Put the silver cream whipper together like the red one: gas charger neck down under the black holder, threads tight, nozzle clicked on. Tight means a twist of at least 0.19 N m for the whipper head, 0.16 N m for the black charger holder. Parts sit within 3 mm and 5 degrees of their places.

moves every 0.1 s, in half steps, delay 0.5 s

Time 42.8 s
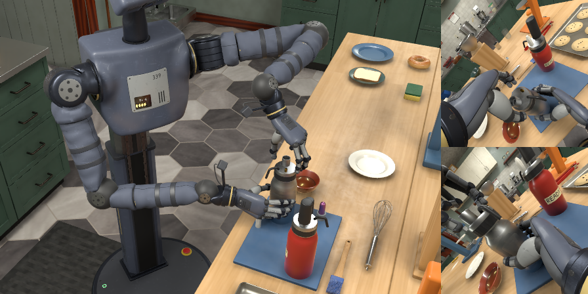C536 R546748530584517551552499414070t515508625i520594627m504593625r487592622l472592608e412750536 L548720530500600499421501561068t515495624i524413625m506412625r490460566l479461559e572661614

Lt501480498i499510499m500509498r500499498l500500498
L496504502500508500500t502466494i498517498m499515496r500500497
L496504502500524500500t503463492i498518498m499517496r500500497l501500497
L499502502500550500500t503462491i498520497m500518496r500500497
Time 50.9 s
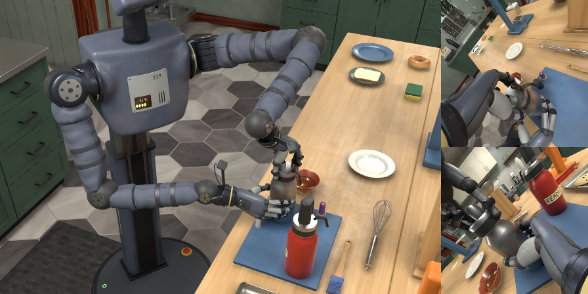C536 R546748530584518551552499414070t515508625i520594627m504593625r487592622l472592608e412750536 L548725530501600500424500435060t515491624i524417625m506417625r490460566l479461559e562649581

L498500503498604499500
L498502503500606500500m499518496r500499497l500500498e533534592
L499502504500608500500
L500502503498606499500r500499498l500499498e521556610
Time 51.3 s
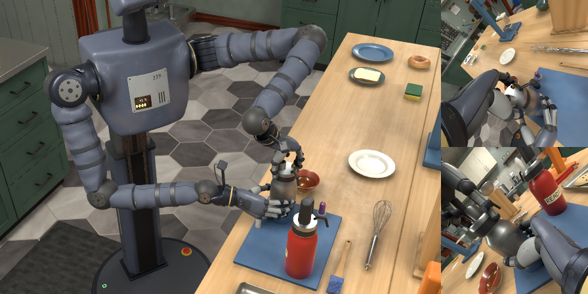C536 R546748530584517551552499414070t515508625i520594627m504593625r487592622l472592608e412751536 L548726530500600500407500463056t515489624i524419625m506418625r490460562l479460556e564648587

L499502502498604499500
L499500502500596500500
L502502501500584500500r500499499l500499499
L500502500499576502500
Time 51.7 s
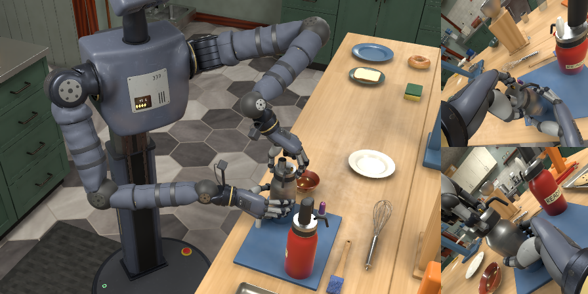C536 R546748530584518551552499414071t515508625i520594627m504593625r487592622l472592608e412751536 L548726530499600499405500531056t515489624i525419625m507418625r490460559l478460554e568651602

L499502502499572502500
L500502500499570502500r500499499
L502502501499570502500
L502502501500570500500
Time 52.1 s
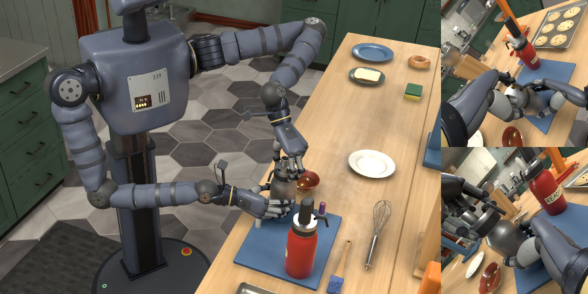C536 R546748530584518551552499414071t515508625i520594627m504593625r487592622l472592608e412751536 L548726530499600500455499589056t515489624i525419625m506418625r490459557l478459552e571661626

L500502500500572500500
L497502500500574503500
Ri500490502m500484498r501493501 L497502500500584503500
L497502500502596501500e509494401
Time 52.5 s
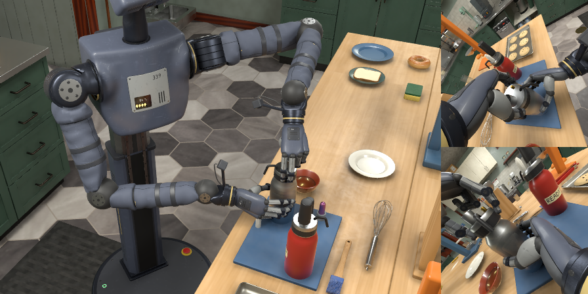C536 R546748530584518551552499414070t515508625i520594627m504593625r487592622l472592608e412751536 L548726530499600500517500599056t516489624i525419625m506418625r490458556l478458551e570665633

L497502500502602501500
Rr500495500 L497502498502606501500e497496376
L496502499502608501500
L496502499503608500500e482500377
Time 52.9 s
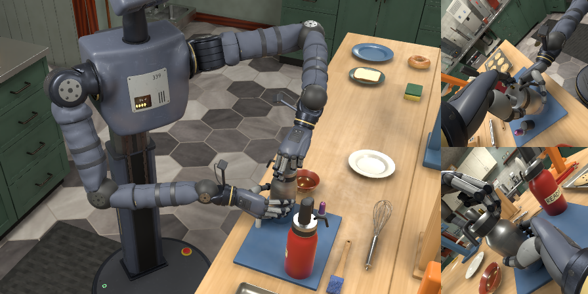C536 R546748530584518551552499414070t516508625i520594627m504593625r487592622l472592608e412751536 L548726530500600500567500574056t516489624i525418625m506418625r490457556l478458551e572666625

L496502499503608500500
L496502499501608498500e470496393
L494502501501608498500
L494502501501608498500e469494419
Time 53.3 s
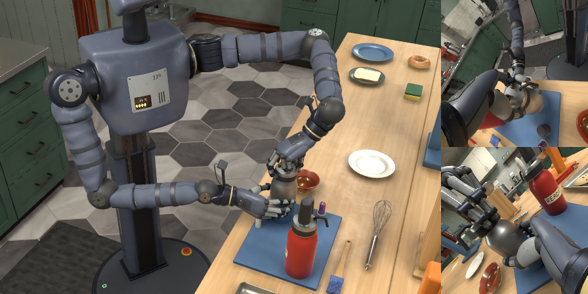C536 R546748530584517551551499414071t516507625i521595627m504592625r488591622l472592608e412751536 L548726530500600500600500505056t516489624i525418625m506418625r490457556l478458551e572664605

L496502499501608498500e470486432
L497502500501606498500t501467493i498518497m500517496e470472445
L496502502501588498500t500485499i499508500m500508499
L496502502501564498500t501500500i500499500m500499500
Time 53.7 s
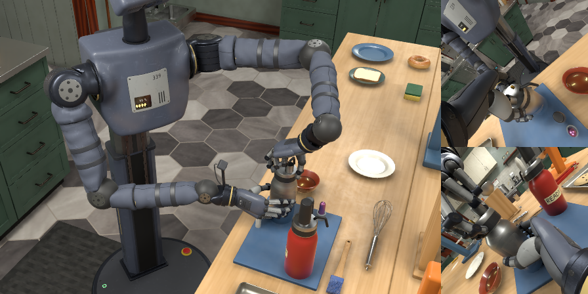C536 R546748530584517551552499414071t516507625i521595627m504592625r487592622l472592608e412751536 L548726530500600500571500430056t516489624i525418625m506418625r490457556l478458551e567663587

L496502502500538500500t501502500i500498500m500498500e488494479
L497502500500514500500t500502500i500497500m500497500
Lt499503500i500497500m500497500
Lt499509499i500491500m500491500r500502502l500501501
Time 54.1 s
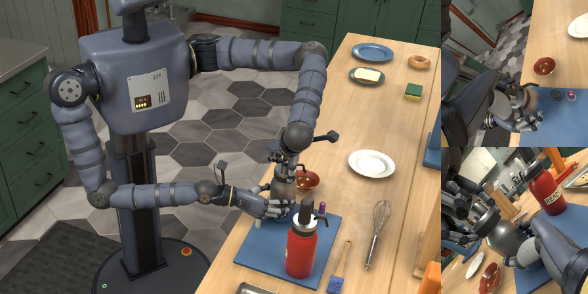C536 R546748530584517551552499414071t515507625i521595627m504592625r487592622l472592608e412750536 L548726530500600500508500400056t515489624i524419625m506418625r490457556l478458551e564659580

Lt500508500i500491500m500491500r500502506l500501503
Rt499534495m500485498r501494500 L498500503t500505500i499495500m500495500r500500505l501503504
Lt500501500i499500500m501500500r500501503l501501505
L499500504t500499500m500502500r500500502
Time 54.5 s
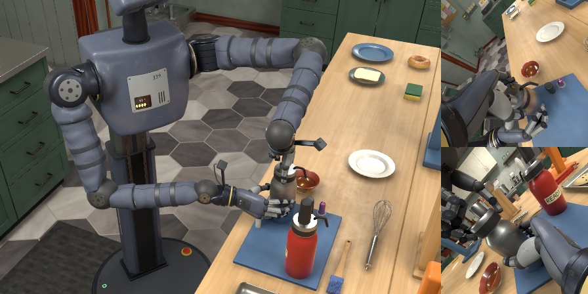C536 R546748530584517551552499414071t515507625i521595627m504592625r487592622l472592608e412751536 L548726530500600500476500403062t516492625i524415625m506415625r490457556l478458551e562656578

Lm500501500r500500502l500500503
Lr500500502l501501502
Lr500500502l500500502
Lr500500502
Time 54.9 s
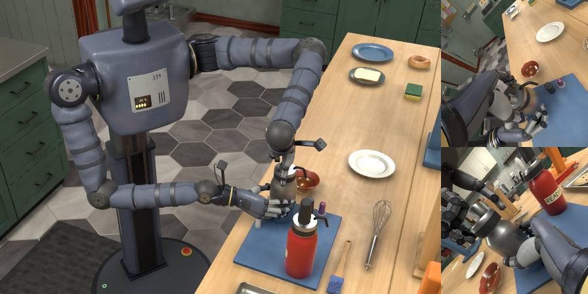C536 R546748530584517551552499414071t515507625i521595627m504592625r488592622l472592608e412751536 L548726530500600500476500403078t515500624i524407626m506406625r490459560l478460554e562656578

L498496503r500500502l500500501
L498480503
L497464500500494500500r500501501
L497460500500476500500
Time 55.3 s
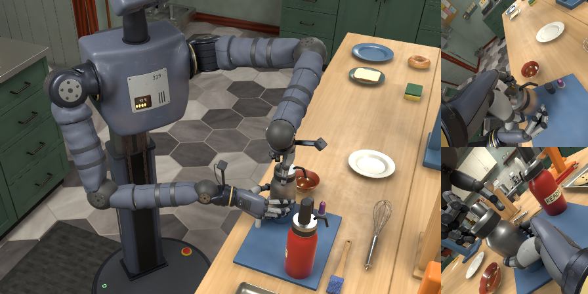C536 R546748530584517551552499414071t514507625i521595627m504592625r488591622l472592608e412751535 L548726530500600500476500403076t515499624i524408626m506408625r490459564l479461558e563656579

Rt501534495r500494500 L498466503500452500500
L498482503500424500500e499506494
L498496503500404500500e503510502
L499502502500396500500
L499502504500392500500e516520529
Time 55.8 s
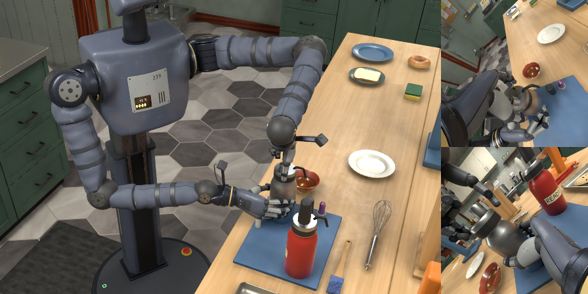C536 R546748530584517551552499414071t514507625i521595627m504592625r488591622l472592608e412751535 L548722530500600500478500403076t515499624i524408626m506408625r490459565l479461559e562655579

L499502504498392499500
L499500504498392499500e518508554
L498500503499392502500
L498500503497392500500e514506574
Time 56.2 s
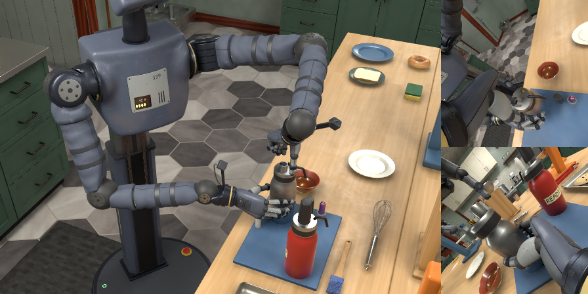C536 R546748530584517551552499414071t515507625i521595627m504592625r488591622l472592608e412751536 L548717530501600500541500409076t515499624i524408626m506408625r490460566l479461559e565655584

L498502503498392499500
L498500503498392499500
L498500503498394499500e498500572
L497500505498400499500
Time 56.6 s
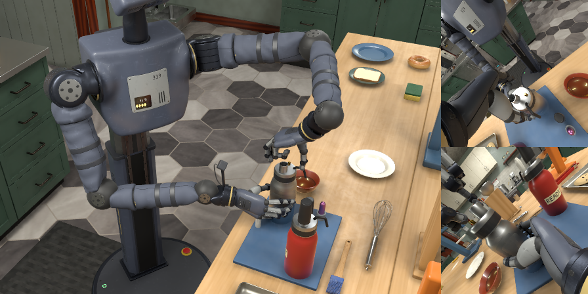C536 R546748530584517551552499414071t515507625i521595627m504592625r488591622l472592608e412751535 L548717530501600501595500469076t515499624i524408626m506408625r490460566l479461559e570657600

L495500504498410499500
L496500502500420500500
L496500502499426502500
L496502502500428500500
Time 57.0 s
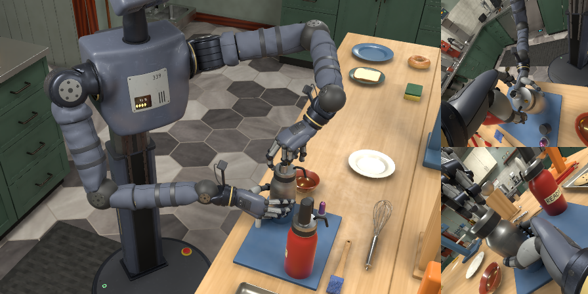C536 R546748530584517551552499414071t515507625i521595627m504592625r488591622l472592608e412750535 L548717530500600501592499540076t515499624i524408626m506408625r490460566l479461559e571659617

L496502502500430500500e503502485
L496502502500428500500e508514474
L496502502500422500500e512512459
L497500500500418500500
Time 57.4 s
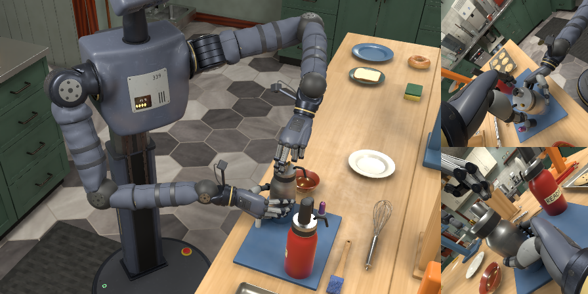C536 R546748530584517551552499414071t515507625i521595627m504592625r488591622l472592608e412751535 L548717530501600501544499590076t515499624i524408626m506408625r490460566l479461559e570659631

Rt502535495i500490501 L498500499500412500500
L498500499500402500500
L496502499500396500500e495456374
L496502499501394498500
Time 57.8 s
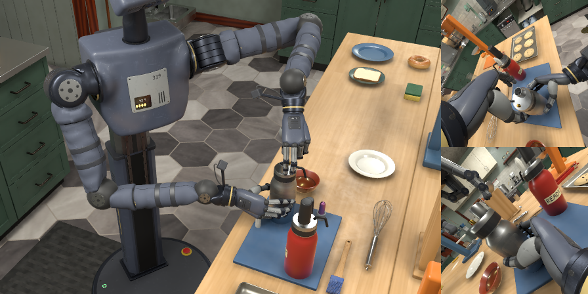C536 R546748530584517551552499414071t515507625i520595627m504592625r488591622l472592608e412750536 L548717530500600501484499599076t515499624i524408626m506408625r490460566l479461559e570662632

L498500499501392498500e477468369
L497500500503390500500e470472379
L496502502503390500500e461464389
L496504502502392501500e457458408
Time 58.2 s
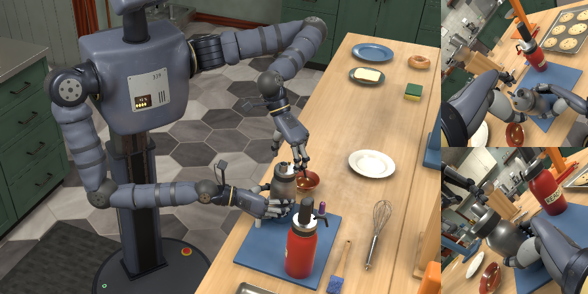C536 R546748530584517551552499414071t515507625i520594627m504592625r488592622l472592608e412750536 L548717530499600500424499565076t515499624i524408626m506408625r490460566l479461559e571656614

L496512502502406501500t500494500i500504500m500505500e463476427
L499530502501430498500e479508443
L499542502500456500500i500504500m500505500e491526457
L500540503500480500500t500495500i500504500m500505500
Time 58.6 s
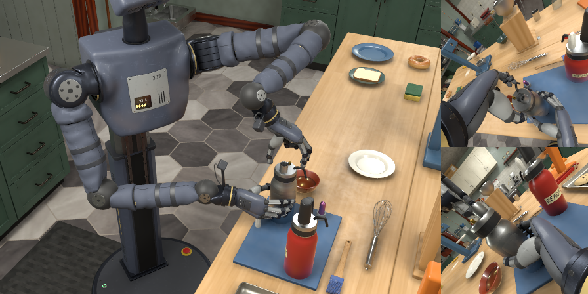C536 R546748530584517551552499414071t515507625i520594627m504592625r488592622l472592608e412751536 L548717530500600500401500488076t515499624i524408626m506408625r490460566l479461559e565649591

L498528503500494500500t500495500i500504500m500505500
Lt500495500i500504500m500505500
Lt500501500i500505500m500505500
L499500502m501500500
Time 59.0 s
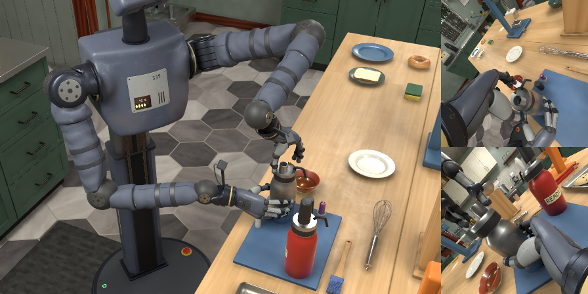C536 R546748530584517551552499414071t515507625i520594627m504592625r488592622l472592608e412751536 L547720530500600500424500435069t515495624i523411626m506412625r490460566l479461559e561646582

Rt500534495m501485498 Lt500494500i500502500m500502499
Lt501478498i500507500m500508498r500499498l500499498
Lt502465494i499513499m499515497r500500497l501500497
L496502499t502462492i499517498m500517496l501499497
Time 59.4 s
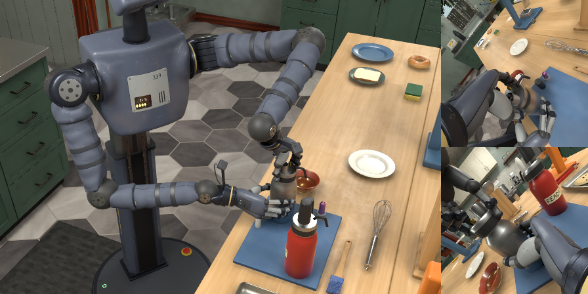C536 R546748530584517551552499414071t515507625i520594627m504592625r487592622l472592608e412750536 L548726530500600500431500428060t515491624i523416626m506417626r490460566l479461559e561649580

Lt502463491i498519497m500519495r500500497l501499497
Lm500520495r500500497
Ll500500498
Lt503463491r500500497l500500498
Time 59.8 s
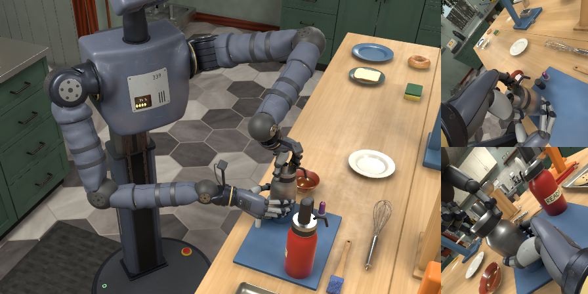C536 R546748530584517551552499414071t516508625i521594627m504592625r488592622l472592608e412750536 L548726530500600500431500428058t515490624i524417626m506418625r490460565l479461559e561649580

L499500502500502500500
L497500500500514500500r500499497l500499498
L497502500500530500500
Rt499534495 L498502503500554500500
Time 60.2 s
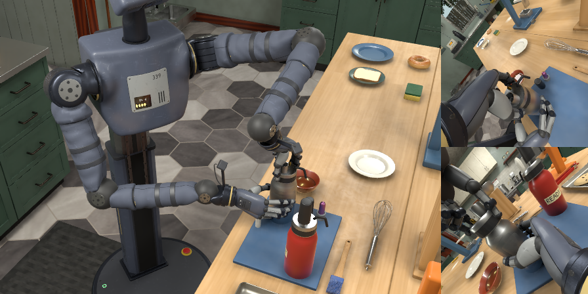C536 R546748530584518551552499414071t516508625i521594627m504592625r488592622l472592608e412750536 L548726530500600500431500428056t515488624i524417626m506418625r491460561l479460555e561649579

L498502503500578500500r499499499l500499499e507492525
L498502503500592500500
L498502503500596500500
L498502503500596500500r500499499l500500499e529524570
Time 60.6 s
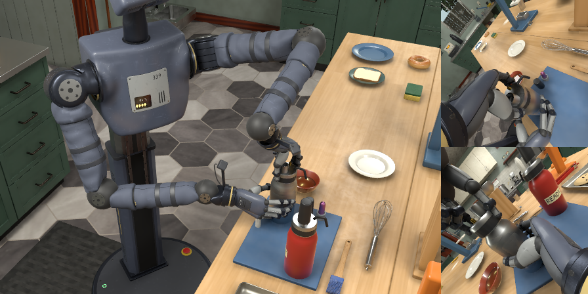C536 R546748530584517551552499414071t516508625i521594627m504593625r488592622l472592608e412750536 L548726530500600500423500436056t515488625i523417625m506418625r491459558l479459552e561649580

L498502503498596499500
L498502503498596499500e528548596
L498500503500596500500
L499502504500596500500
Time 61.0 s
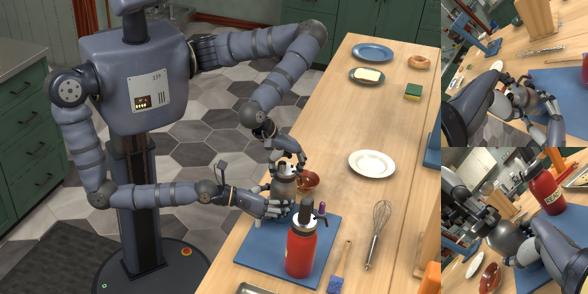C536 R546748530584517551552499414071t515508625i521594627m504593625r488592622l472592608e412751536 L548726530500600500400500497056t515488625i523417625m506418625r490458557l478458552e565647592

L499502502500596500500
L499500502500588500500
L499500502499580502500
L497502500499576502500e498498510
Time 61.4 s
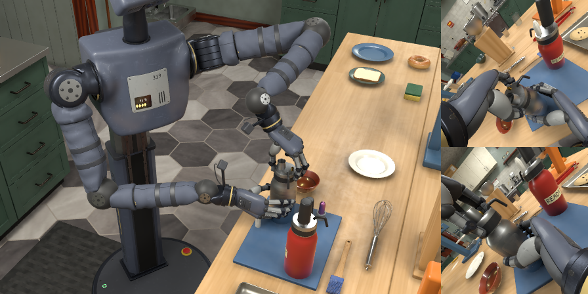C536 R546748530584517551552499414071t515508625i521594627m504593625r488592622l472592608e412751536 L548726530500600500424500565056t516488625i523417625m506418625r490458556l478458551e571656614

L497500500500570500500
L497500500500568500500e505512482
L497500500499564502500
L498500503499554502500
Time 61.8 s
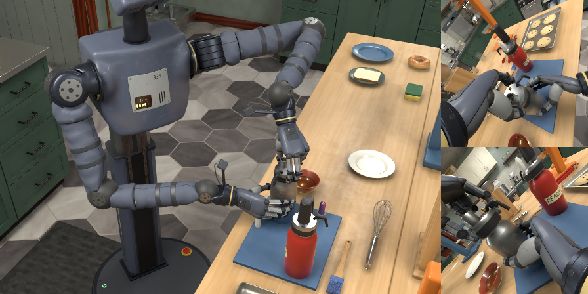C536 R546748530584518551552499414071t515508625i521594627m504593625r488592622l472592608e412751536 L548727530500600500475499597056t516488625i523417625m506418625r490458556l478458551e571662629

L498500503500536500500
L497500505500516500500
hold
hold
